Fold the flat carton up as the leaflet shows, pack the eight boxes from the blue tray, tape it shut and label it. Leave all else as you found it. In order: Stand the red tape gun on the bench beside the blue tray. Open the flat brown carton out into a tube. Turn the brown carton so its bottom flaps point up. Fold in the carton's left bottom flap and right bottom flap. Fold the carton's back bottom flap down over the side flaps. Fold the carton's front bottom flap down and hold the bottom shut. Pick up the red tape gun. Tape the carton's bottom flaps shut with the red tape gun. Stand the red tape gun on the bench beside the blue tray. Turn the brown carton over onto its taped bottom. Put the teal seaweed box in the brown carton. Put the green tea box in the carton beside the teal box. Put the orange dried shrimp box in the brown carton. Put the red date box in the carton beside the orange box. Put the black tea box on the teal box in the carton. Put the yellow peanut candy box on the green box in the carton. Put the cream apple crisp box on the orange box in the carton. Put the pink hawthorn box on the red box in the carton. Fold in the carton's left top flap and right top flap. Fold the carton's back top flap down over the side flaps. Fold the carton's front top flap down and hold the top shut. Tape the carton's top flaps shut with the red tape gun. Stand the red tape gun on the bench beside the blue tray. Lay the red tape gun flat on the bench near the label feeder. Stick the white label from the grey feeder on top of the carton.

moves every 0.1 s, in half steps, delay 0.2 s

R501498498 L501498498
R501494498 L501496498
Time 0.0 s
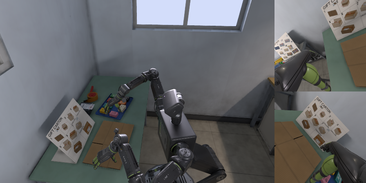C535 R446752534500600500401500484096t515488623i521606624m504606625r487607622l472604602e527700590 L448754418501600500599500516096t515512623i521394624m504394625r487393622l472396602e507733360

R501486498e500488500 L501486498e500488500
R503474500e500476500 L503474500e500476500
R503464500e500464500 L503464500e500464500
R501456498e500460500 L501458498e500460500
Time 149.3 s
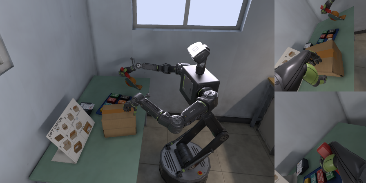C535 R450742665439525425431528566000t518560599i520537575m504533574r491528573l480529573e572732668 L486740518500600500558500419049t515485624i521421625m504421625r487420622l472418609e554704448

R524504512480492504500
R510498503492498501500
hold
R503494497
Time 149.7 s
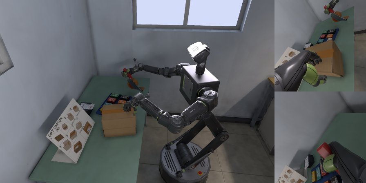C535 R455744669443507418425537555000t518560599i520537575m504533574r491528573l480529573e572738664 L485740518500600500558500419049t515485624i521421625m504421625r487420622l472418609e554704448

R503494497501500496500
hold
L504496498
L504496495
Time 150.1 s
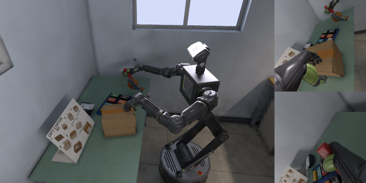C535 R455744669443507418426538555000t518560599i520537575m504533574r491528573l480529573e572737664 L485740518500600500558500419049t515485624i521421625m504421625r487420622l472418609e554704448

L505496494
hold
hold
hold
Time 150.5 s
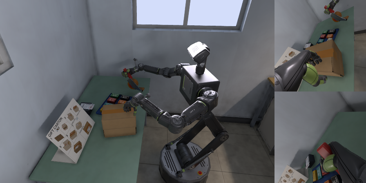C535 R455744669443507418426538555000t518560599i520537575m504533574r491528573l480529573e572737664 L486740517500600500558500419049t515485624i521421625m504421625r487420622l472418609e554704447

R505518497
R505540497501498496500
R505544497
R504530498500500497500
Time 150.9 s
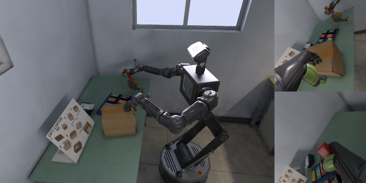C535 R456749668443507418426538555000t518560599i520537575m504533574r491528573l480529573e572739663 L486740517500600500558500419049t515485624i521421625m504421625r487420622l472418609e554704447

R504524498
R504518498
R503508497
hold
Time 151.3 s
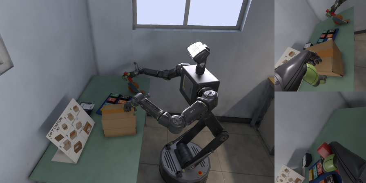C535 R456756668444507418425538554000t518560599i520537575m504533574r491528573l480529573e571742660 L486740517500600500558500419049t515485624i521421625m504421625r487420622l472418609e554704447

R504498498
hold
R503498500500500503500t503515483i500500497m500500498r500500498l502500498
R501496498t501505495i500500499m500501500r500500499l501500499
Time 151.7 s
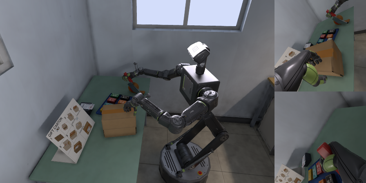C535 R456756668444507418426539554000t518560599i520537575m504533574r491528573l480529573e571742660 L486740517500600500558500419049t515485624i521421625m504421625r487420622l472418609e554704447

R503496497t500498500i500501500m500502501r500501501l499501501
Rt500497500i501502501m500504502r499502501
Rt499496501i501504502m500505503r499503501l498502502
Rt497476515i501512530m501522532r498522531l495523529
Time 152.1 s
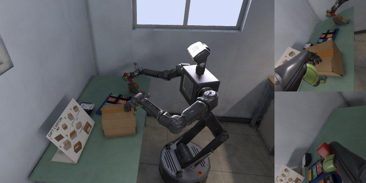C535 R456756668444506418425539554000t518557602i520537576m503534576r491529575l479529574e570742660 L486740517500600500558500419049t515485624i521421625m504421625r487420622l472418609e554704447

Rt497459520i501540546m501538544r497546543l493546535
R503494497t499450517i501548543m500544542r498552539l493550528
Rt500460508i502530519m499528520r499527516l498532509
R503496500t501488503i499511504m500513506r499512504l501513500
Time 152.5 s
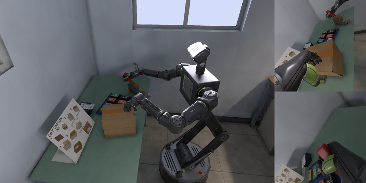C535 R456756668444506418425538554033t515521622i522569621m504568619r488568617l472569609e570742660 L486740517500600500558500419049t515485624i521421625m504421625r487420622l472418609e554704447

Rt500504501i499501501r500504502l501505500
Rm500502500
R504496501m500502500r500504501l500503500
R513496522i500501500
